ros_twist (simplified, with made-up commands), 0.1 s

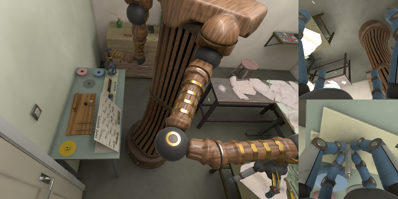R 12 -706 33, 1 0 -100, 92 39 1, 21, tips 0 -20 178, 20 0 178, 1 21 177, -20 0 178. L 219 690 602, 0 0 -100, 94 -34 0, 195, tips 0 110 179, 110 0 179, 0 -110 179, -110 0 179. Base. Camera 734 451 1339, -48 -38 -79, -71 70 10

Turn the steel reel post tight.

right_twist: {linear: {x: 0.005, y: 0.003, z: 0.000}, angular: {x: 0.00, y: 0.00, z: -2.00}}
right_gripper: {position: 0.006}
right_thumb: {thumb_x: 0.000, thumb_y: 0.000, thumb_z: 0.000}
right_index: {index_x: 0.000, index_y: 0.000, index_z: 0.000}
right_middle: {middle_x: 0.000, middle_y: 0.000, middle_z: 0.000}
right_ring: {ring_x: 0.000, ring_y: 0.000, ring_z: 0.000}
left_twist: {linear: {x: 0.000, y: 0.000, z: 0.000}, angular: {x: 0.00, y: 0.00, z: 0.00}}
left_gripper: {position: 0.195}
left_thumb: {thumb_x: 0.000, thumb_y: 0.000, thumb_z: 0.000}
left_index: {index_x: 0.000, index_y: 0.000, index_z: 0.000}
left_middle: {middle_x: 0.000, middle_y: 0.000, middle_z: 0.000}
left_ring: {ring_x: 0.000, ring_y: 0.000, ring_z: 0.000}
cmd_vel: {linear: {x: 0.000, y: 0.000}, angular: {z: 0.00}}
